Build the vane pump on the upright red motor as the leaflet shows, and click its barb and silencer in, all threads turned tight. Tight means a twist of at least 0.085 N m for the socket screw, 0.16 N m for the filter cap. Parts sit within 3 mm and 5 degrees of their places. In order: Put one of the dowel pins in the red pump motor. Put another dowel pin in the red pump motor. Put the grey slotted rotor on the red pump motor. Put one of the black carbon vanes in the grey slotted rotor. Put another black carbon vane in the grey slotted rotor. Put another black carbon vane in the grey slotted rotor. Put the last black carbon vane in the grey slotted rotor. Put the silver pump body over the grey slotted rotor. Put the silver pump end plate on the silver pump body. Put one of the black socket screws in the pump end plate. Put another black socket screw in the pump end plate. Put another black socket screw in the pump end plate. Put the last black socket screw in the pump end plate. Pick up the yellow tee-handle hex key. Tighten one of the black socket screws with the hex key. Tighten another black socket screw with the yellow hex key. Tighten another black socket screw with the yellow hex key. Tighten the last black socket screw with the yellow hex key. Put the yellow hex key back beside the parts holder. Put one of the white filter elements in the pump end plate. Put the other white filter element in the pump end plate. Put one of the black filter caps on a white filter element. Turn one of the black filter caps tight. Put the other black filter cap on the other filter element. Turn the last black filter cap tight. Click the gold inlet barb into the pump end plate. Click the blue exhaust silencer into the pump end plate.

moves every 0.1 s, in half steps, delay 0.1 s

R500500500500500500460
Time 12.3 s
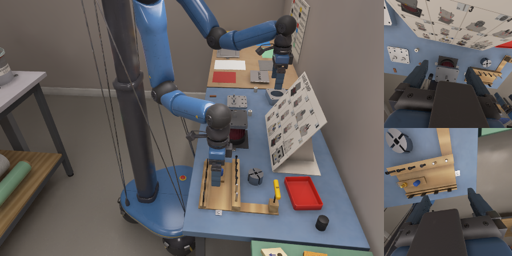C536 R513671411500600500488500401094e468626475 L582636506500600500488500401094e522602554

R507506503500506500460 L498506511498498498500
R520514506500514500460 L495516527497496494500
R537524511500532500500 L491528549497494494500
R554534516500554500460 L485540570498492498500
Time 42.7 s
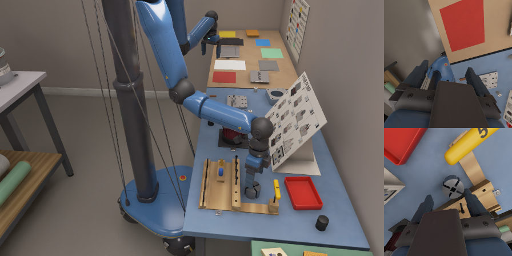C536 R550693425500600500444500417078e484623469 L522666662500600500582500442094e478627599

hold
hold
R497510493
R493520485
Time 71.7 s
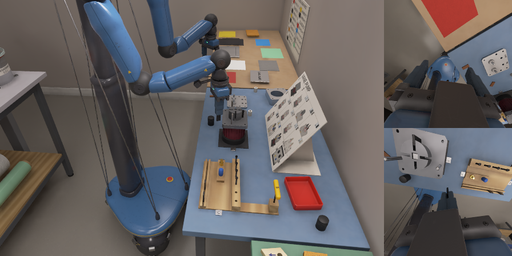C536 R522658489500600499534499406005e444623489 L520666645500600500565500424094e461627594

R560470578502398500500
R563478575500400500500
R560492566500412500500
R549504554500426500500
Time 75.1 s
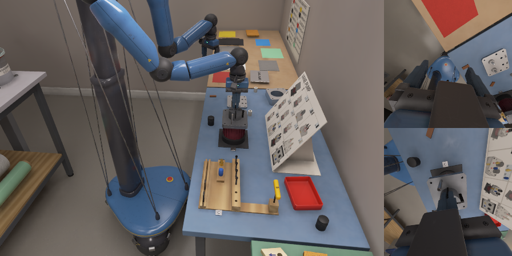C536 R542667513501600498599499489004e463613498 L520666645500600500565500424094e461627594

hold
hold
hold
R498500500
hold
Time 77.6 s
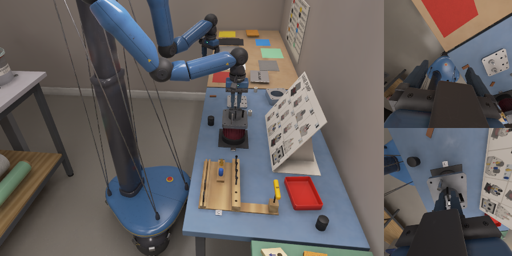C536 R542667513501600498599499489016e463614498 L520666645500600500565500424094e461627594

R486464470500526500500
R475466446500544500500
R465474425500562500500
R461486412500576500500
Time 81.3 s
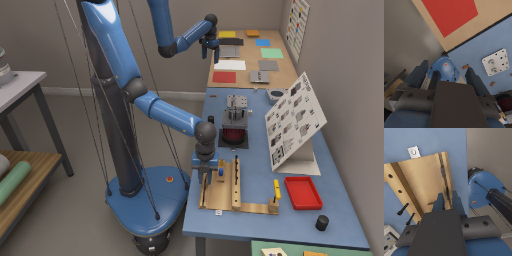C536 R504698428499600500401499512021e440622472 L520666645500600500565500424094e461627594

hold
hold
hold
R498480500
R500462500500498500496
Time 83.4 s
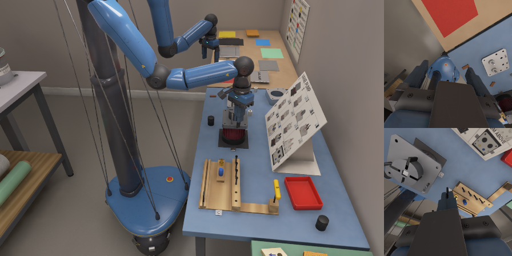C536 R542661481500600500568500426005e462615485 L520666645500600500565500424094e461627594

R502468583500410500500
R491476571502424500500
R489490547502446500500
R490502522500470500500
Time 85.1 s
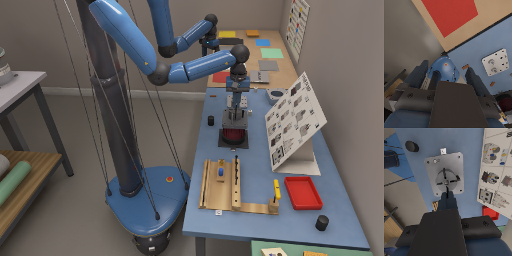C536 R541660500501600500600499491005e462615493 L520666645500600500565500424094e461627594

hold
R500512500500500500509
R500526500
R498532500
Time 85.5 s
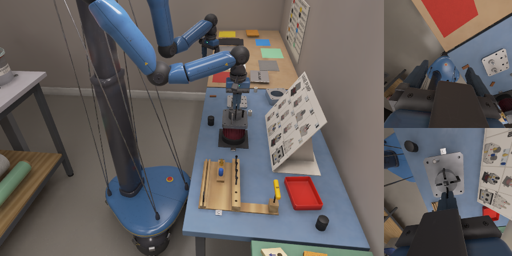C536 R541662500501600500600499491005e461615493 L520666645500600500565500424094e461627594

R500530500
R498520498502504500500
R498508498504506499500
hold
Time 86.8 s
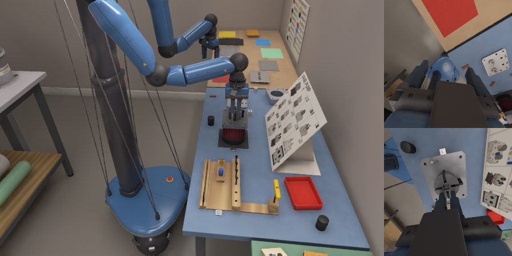C536 R540667500501600502599499489015e460616493 L520666645500600500565500424094e461627594

hold
hold
hold
R500498498
R499486496500504500500
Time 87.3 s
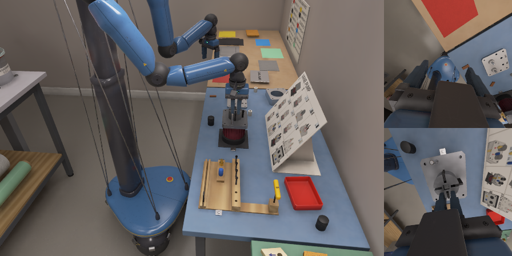C536 R540667500501600502599499489015e460616493 L520666645500600500565500424094e461627594

R496470491500510500507
R483464473500524500500
R468468449500540500500
R460478428500560502500
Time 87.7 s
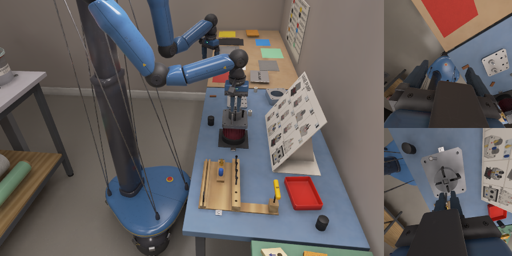C536 R539662497502600501598499479015e459617492 L520666645500600500565500424094e461627594

R455490413500576502500
R454502409498586500500
R456510409498594502500
R458514410500600502500
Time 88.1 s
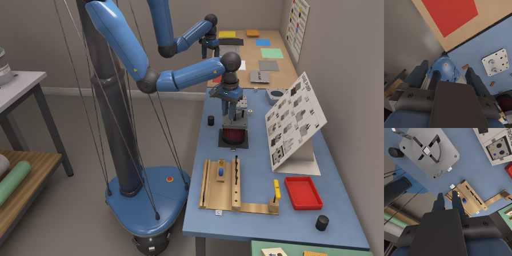C536 R529659479502600501572499430022e451620486 L520666645500600500565500424094e461627594

R459520412500604500500
R461524414498606500500
R463526413498606502500
R465528413500604502500
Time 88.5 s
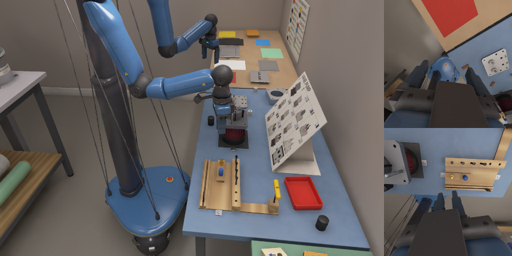C536 R520664459501600500500500400022e444623481 L520666645500600500565500424094e461627594

R465532415500604500500
R465536415500604500500
R465538415500602500500
R467540415500594500500
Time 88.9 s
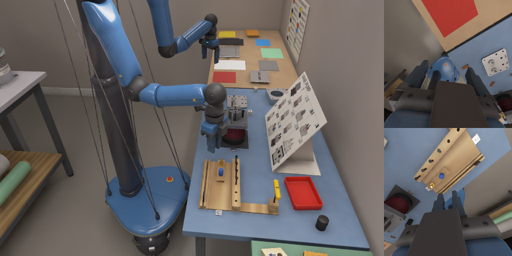C536 R512671440500600500428500431022e441623476 L520666645500600500565500424094e461627594

R469544414500586500500
R472544420498574500500
R476542429498560500500
R484534448500540500500
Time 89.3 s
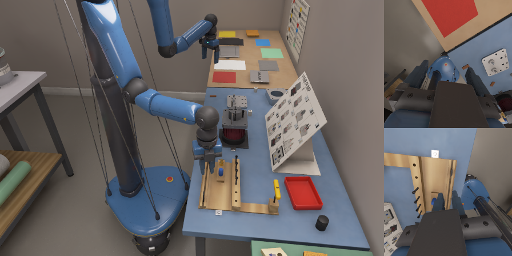C536 R505681421500600500400500490022e442621469 L520666645500600500565500424094e461627594

R490522469500524500500
R495512487
R499504496
R500500500498500500500
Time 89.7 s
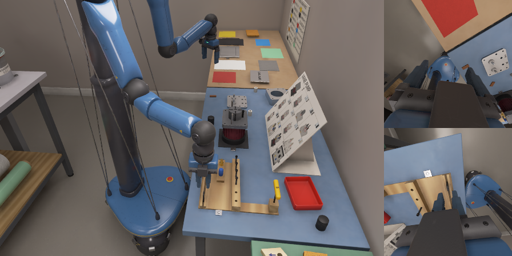C536 R502687413500600501401500512022e443620465 L520666644500600500565500424094e461627594

hold
hold
hold
R500510500
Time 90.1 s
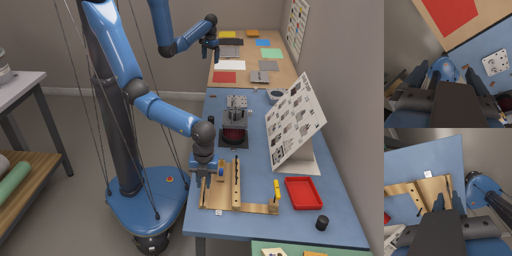C536 R502687413500600500401500512022e443620465 L520666645500600500565500424094e461627594

R500522500
R500536500
R498542502
R498538502
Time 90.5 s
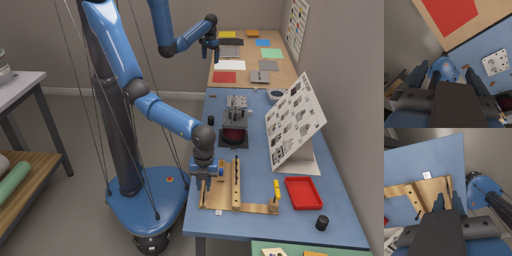C536 R502692413500600500401500512022e443620465 L520666645500600500565500424094e461627594

R500528500
R500514500
hold
hold
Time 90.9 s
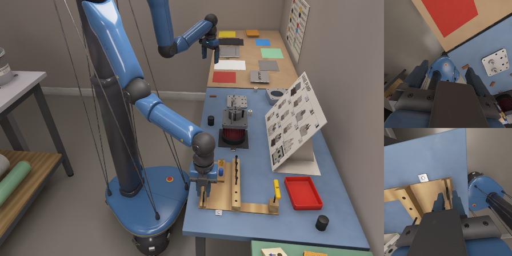C536 R502698413500600500401500512022e444619464 L520666645500600500565500424094e461627594

R500498500500500498484
hold
hold
hold
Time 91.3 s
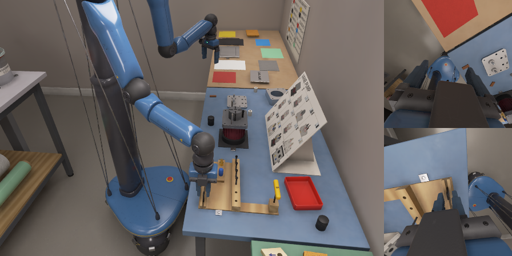C536 R502698413501600500401501512022e444619464 L520666645500600500565500424094e461627594

hold
hold
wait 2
R500480500500500500496
R500462502
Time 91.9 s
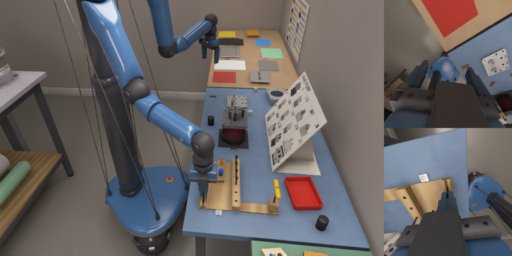C536 R502698413501600500401501512004e444619464 L520666645500600500565500424094e461627594

R500460508500498500500
R502464520500492502508
R507462546500484502500
R509460569500476500500
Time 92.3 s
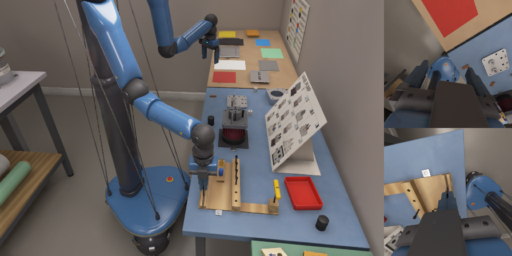C536 R503690415500600500400500509004e442621467 L520666645500600500565500424094e461627594

R512458585500468500500
R516456595502460500500
R519456596502454500500
R521458598502452500500
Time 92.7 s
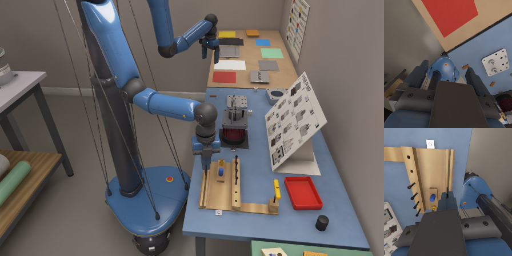C536 R505680433500600499401500485004e437624476 L520666645500600500565500424094e461627594

R523460597502448502500
R525462597500446502500
R529462596500444500500
R531462596502444500500
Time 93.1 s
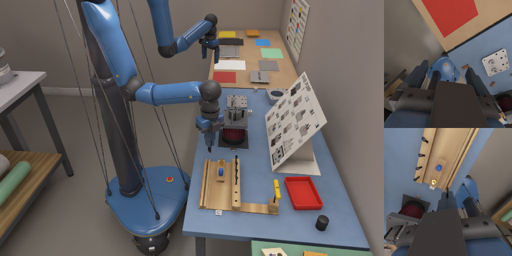C536 R510671454500600499414500449005e436625482 L520666645500600500565500424094e461627594

R533464596502444500500
R535466595502446500500
R539466594502448500500
R542466594500450500500
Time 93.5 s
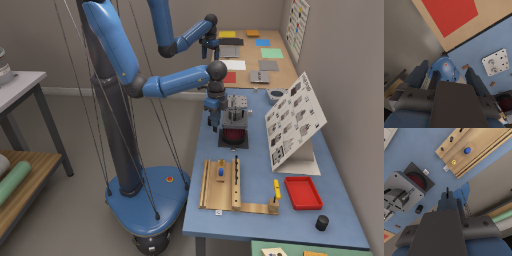C536 R517663476500600500443500418005e440624486 L520666645500600500565500424094e461627594

R548470593500454500500
R552474588502460502500
R552480578502466502500
R547488566502474500500
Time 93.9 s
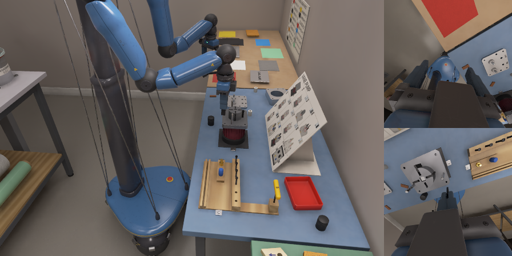C536 R528656496500600500476500403005e451620491 L520666645500600500565500424094e461627594

R535498542500484498500
R518504519500492498500
R507506507
hold
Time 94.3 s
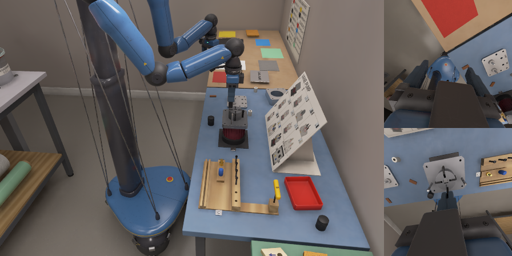C536 R536655507500600500490500401005e459616495 L520666645500600500565500424094e461627594

R500502500
hold
hold
hold
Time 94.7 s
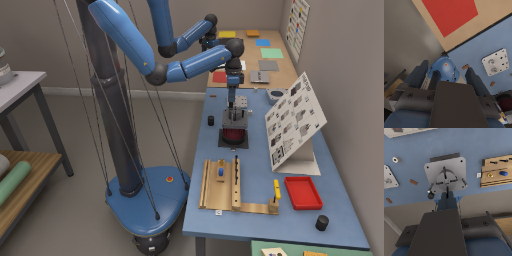C536 R536656507500600500490500401005e459616496 L520666645500600500565500424094e461627594

R500504500
R500510500
R500510500
R500508500
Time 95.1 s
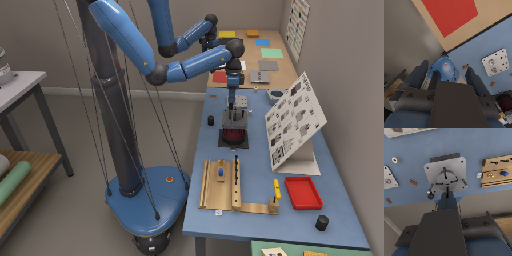C536 R536657507500600500490500401005e459616496 L520666645500600500565500424094e461627594

R500508500
R500508500
hold
hold
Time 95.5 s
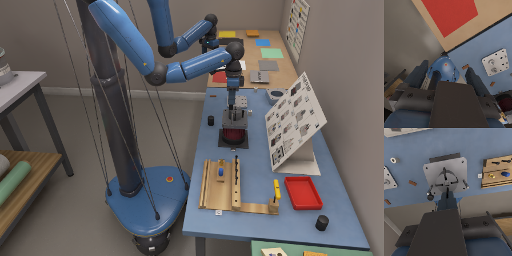C536 R536659507500600500490500401005e459617495 L520666645500600500565500424094e461627594

hold
R500514500500500500509
R500528500
R500532498
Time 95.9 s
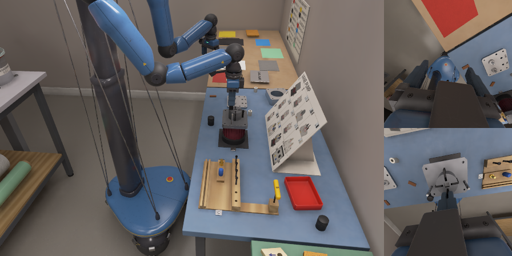C536 R536662507500600500490500401005e458617495 L520666645500600500565500424094e461627594

R500528500
R498520500
R498510500499502496500
R498504500
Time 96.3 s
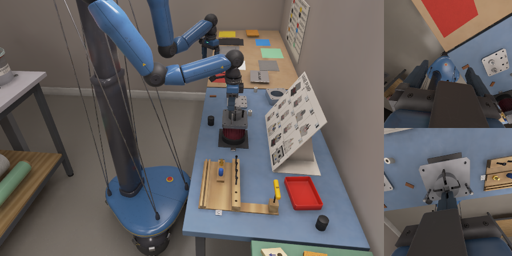C536 R536667507500600500489500401005e458617495 L520666645500600500565500424094e461627594

hold
hold
hold
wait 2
R500500500500500500510
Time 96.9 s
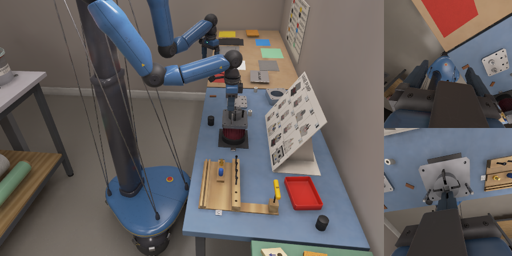C536 R536667507502600500489500401005e456618495 L520666645500600500565500424094e461627594

hold
hold
hold
hold
hold
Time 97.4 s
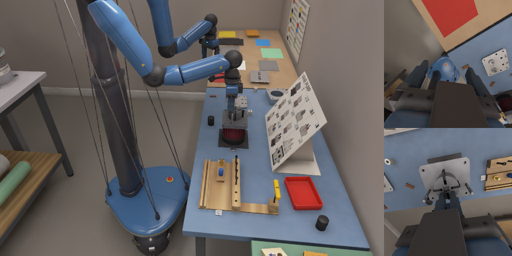C536 R536667507502600500489500401015e456618495 L520666645500600500565500424094e461627594

hold
hold
R493494497500500502500
R483488495501500504500
R470492492
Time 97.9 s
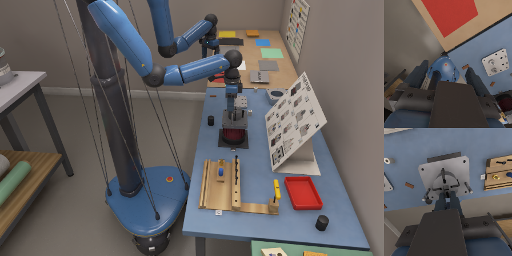C536 R535666507501600500489500401015e456618495 L520666645500600500565500424094e461627594

R461502487
R471522489
R489536496
R502530500
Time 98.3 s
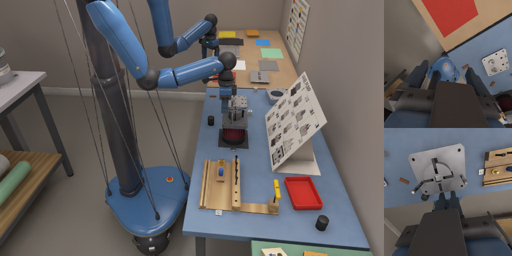C536 R529669505500600500489500401015e450620494 L520666645500600500565500424094e461627594

R506520501
R508508500
R506502499
hold
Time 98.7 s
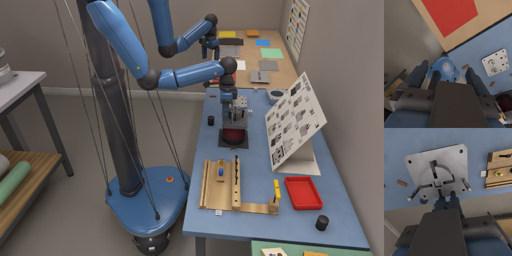C536 R530673505500600500489500401015e451620494 L520666645500600500565500424094e461627594

R500496498500500500509
R498488500
R496478501
R496472503
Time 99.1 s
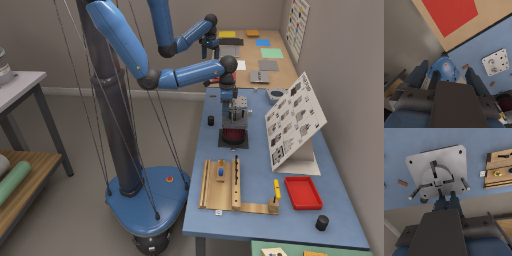C536 R530671505500600500489500401016e451620494 L520666645500600500565500424094e461627594

R499470506
R501478514
R501490518
hold
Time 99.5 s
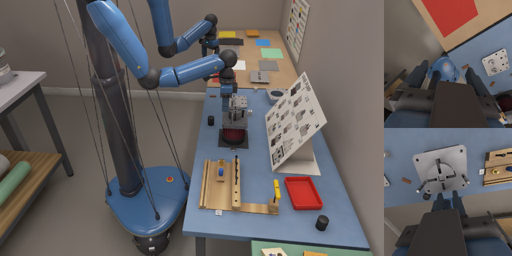C536 R530666507500600500489500401024e452620494 L520666645500600500565500424094e461627594

R501500504
hold
hold
hold
hold
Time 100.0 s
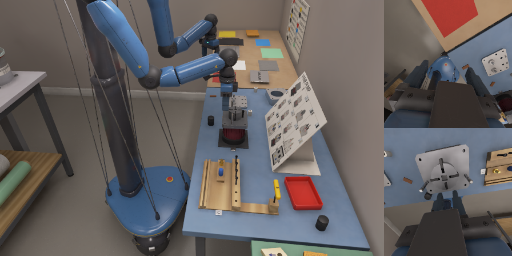C536 R530666508500600500489500401024e452620495 L520666645500600500565500424094e461627594

hold
R498486498 L518506501500494500460
R497474494500502500516 L541514500500484500460
R490478478500504500500 L565522502500470500460
R480488457500508500500 L584528502500454500463
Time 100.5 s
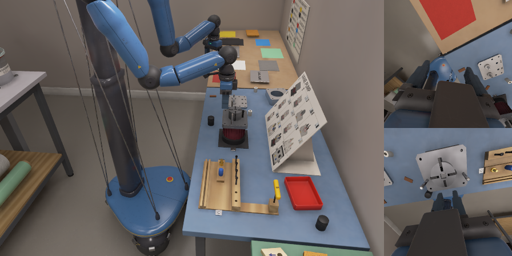C536 R529662506500600500488500401024e452620495 L526668645500600500571500430080e464627596

R463494436500512500500 L594530502500442500500
R452496420500516500500 L596532502500436500500
R443500415500522500500 L596532502500434498500
R439500416500524500500 L596530502502434498500
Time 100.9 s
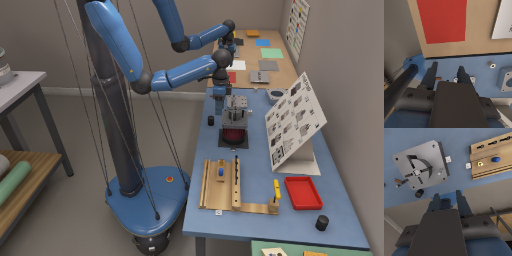C536 R520661491500600500477500403040e445623490 L547676645499600500595501468050e478624603

R435502419500526500500 L594530502502442498500
R432502421498528500500 L586528504500452498500
R432502423498530502500 L566520504500468498500
R430504424498530502500 L541512502500482498500
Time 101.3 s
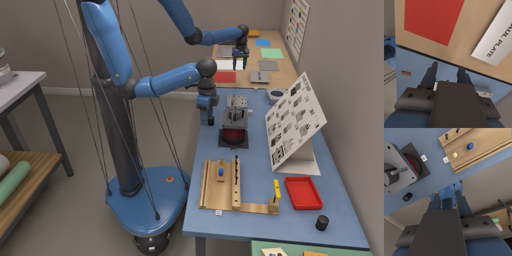C536 R506661473500600500457501410040e432626487 L567682646499600500600501508050e495616610

R426504425498532500500 L518506501
R425504427500532500500 L504500501500498500500
R425504429500532500500
R425504429498534500500
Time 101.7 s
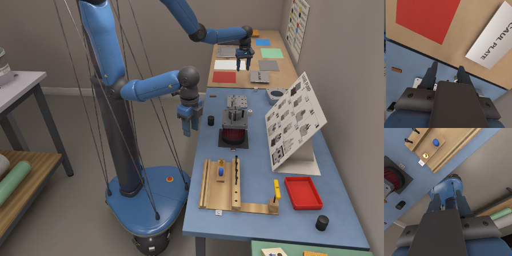C536 R490662457500600501437501423040e421627487 L571683646499600500599501514050e500613611

R424504431498534502500 L500500500
R424504431498534502500
R424506431498534500500
R422506432498532500500
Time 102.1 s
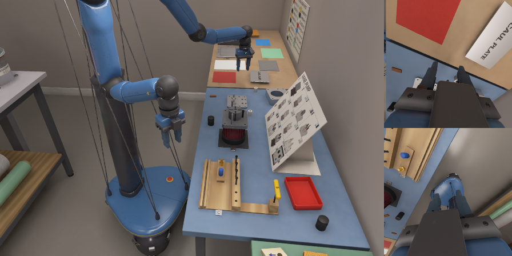C536 R472663441500600501419501442040e414627490 L571683646500600500599500514050e500612611

R420504434498532502500
R418504434498530502500
R418506434500528500500
R418504434500528500500
